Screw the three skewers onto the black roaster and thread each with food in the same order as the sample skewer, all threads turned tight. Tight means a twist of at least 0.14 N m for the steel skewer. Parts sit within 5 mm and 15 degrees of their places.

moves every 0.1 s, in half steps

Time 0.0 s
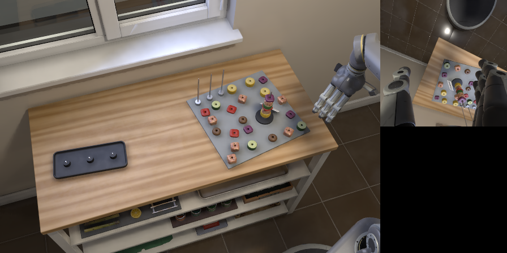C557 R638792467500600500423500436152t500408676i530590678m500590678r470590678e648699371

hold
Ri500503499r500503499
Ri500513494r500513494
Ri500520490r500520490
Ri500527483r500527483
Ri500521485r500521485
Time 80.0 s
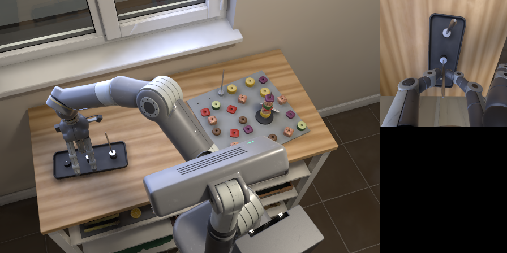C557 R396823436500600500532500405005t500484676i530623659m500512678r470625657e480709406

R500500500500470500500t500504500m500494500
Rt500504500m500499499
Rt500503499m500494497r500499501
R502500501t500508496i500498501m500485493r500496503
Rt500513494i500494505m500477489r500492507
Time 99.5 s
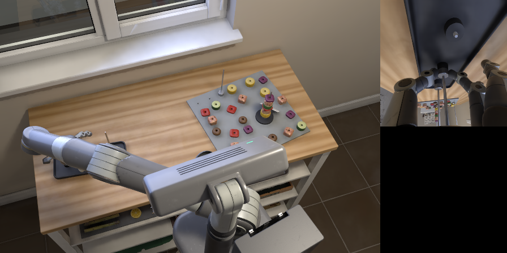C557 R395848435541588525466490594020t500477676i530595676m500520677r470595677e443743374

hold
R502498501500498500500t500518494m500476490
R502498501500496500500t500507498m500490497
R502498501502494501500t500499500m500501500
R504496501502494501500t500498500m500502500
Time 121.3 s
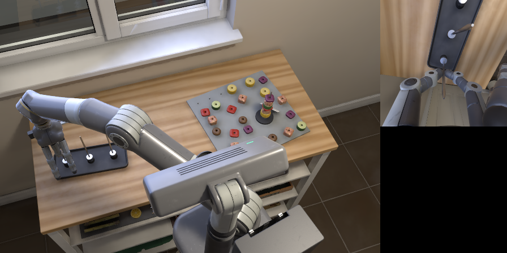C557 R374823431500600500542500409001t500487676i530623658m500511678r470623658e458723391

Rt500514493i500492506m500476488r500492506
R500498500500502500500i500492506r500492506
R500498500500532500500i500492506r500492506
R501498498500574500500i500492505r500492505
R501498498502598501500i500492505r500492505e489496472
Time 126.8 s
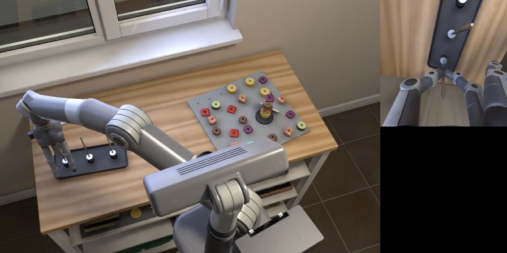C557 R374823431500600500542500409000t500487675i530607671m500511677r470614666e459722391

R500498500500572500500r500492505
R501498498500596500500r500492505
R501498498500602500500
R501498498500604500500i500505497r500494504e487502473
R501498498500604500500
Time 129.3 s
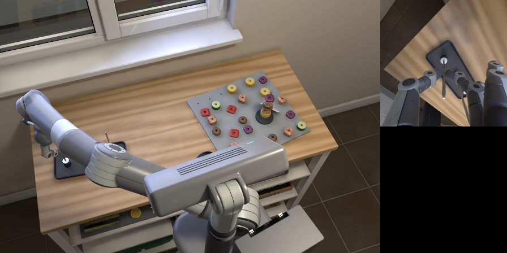C557 R373823431500600500533500595008t500483675i530608671m500515677r470595676e446731367

R501500502500396500500i500508495m500502501r500517491
R500500500500396500500i500506496r500520487
R499498498500396500500i500511491r500518487
R500498500500396500500i500510492r500512491
R500500500500396500500i500509492m500501500r500509493e508492517
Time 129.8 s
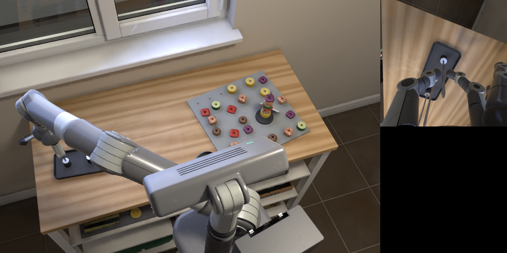C557 R373823431500600500445500583011t500482676i530617663m500516678r470618663e450726374

R500500500500398500500
R500498500500398500500r500502498
R502498501500396500500
R502500501500396500500i500501499r500501499
R500500500500398500500
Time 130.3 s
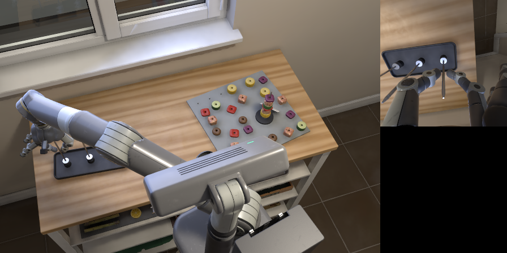C557 R374823431500600500401500487012t500482676i530624657m500517678r470624657e453724380

R500500500500398500500
R500500500500398500500e508498517
R500500500500396500500
R501500498500396500500
R502500501500398500500
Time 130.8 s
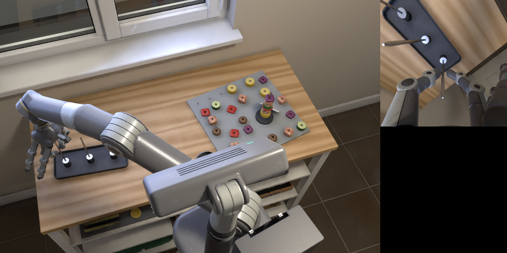C557 R373823431500600500458500409012t500482676i530624657m500517678r470624657e456723386

R502500501500398500500t500504500m500495500
R500498500500398500500
R500498500500404500500t500504500m500495500
R500500500500442500500t500504500m500495500
R500500500500482500500t500499500m500495500
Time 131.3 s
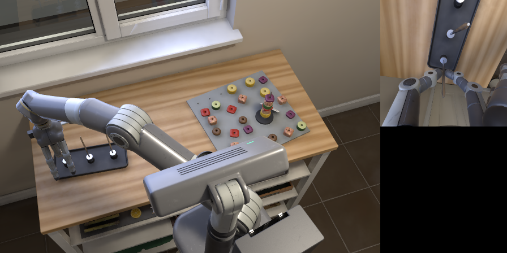C557 R374823431500600500541500409004t500485676i530624657m500512678r470624657e459723391

Rt500502499i500499501m500495498r500499501
Rt500508496i500495504m500487493r500494505
Rt500515493i500493506m500480489r500493506
Ri500492506m500479489r500492506
R502500501500508500500t500514494i500492506r500492506
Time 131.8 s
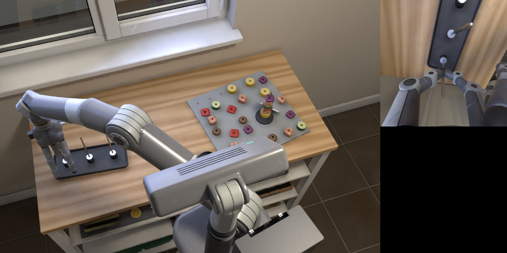C557 R373823431500600500542500409000t500486675i530618662m500510677r470618663e459723391

R502500501500544500500t500512496i500492506m500483492r500492506e492498483
R500500500500584500500t500507498i500492505m500490496r500492505
R500500500500602500500t500508497i500492505m500487495r500492505
R502500501500604500500t500511495i500492505m500484492r500492505
R502500501500602500500t500513495i500492505m500481491r500492505
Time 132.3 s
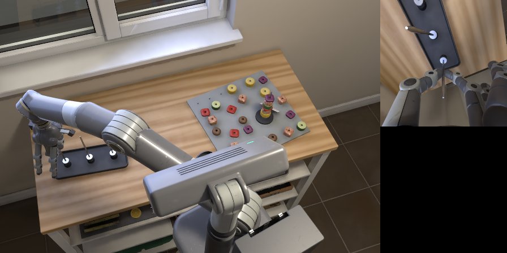C557 R373823431500600500479500402001t500486675i530607669m500510678r470607670e456723386

R502500499501602498500t500514494i500492504m500479490r500492504
R502500499500604500500i500491504
R501500498500602500500r500496502
R501500498500602500500r500496501e487508473
R501500498500604500500
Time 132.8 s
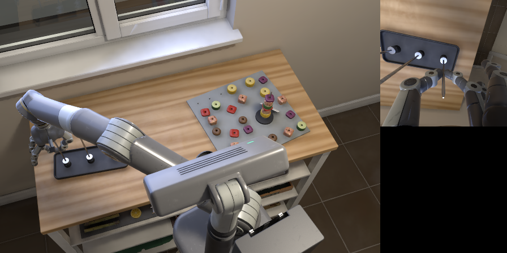C557 R373823431500600500403500475000t500487675i530595676m500510677r470596676e453724380

R501500498500602500500
R501500498500602500500
R501500498500604500500
R501500498500606500500
R501500498500606500500e486514475
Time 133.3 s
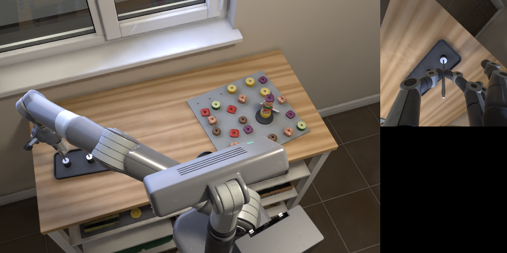C557 R374823431500600500428500569000t500487675i530595676m500510678r470594676e450726375

R500500500500608500500
R500500500500608500500
R500500500500608500500
R500500500500608500500t500507497m500488495e488518476
R500500500500608500500t500501500m500499500
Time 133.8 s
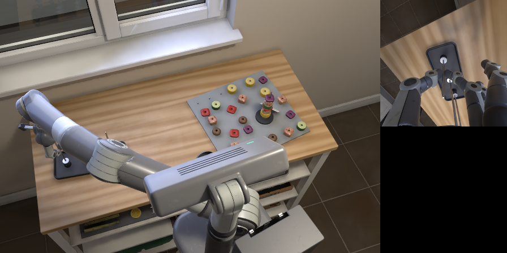C557 R374823431500600500524500597000t500487675i530595676m500510678r470594676e446731368

R500500500500588500500t500499500m500501500
R500500500500546500500t500497500m500502500
R500500500500496500500t500496499m500503499
R500500500500440500500t500497500
R500500500500406500500t500498500i500504498m500503500r500504498
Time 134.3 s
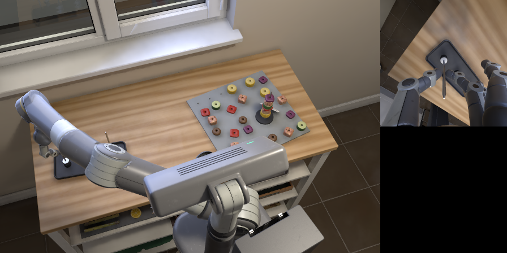C557 R373823431500600500544500590008t500483675i530595676m500514678r470594676e446732367

R501498502500396500500e510484515
R500498500499396502500t500499500i500516492r500514493
R500500500500396500500i500519489r500521488
R502500501500396500500t500499500i500516490m500501500r500519488
R499498502500396500500i500513490r500513491
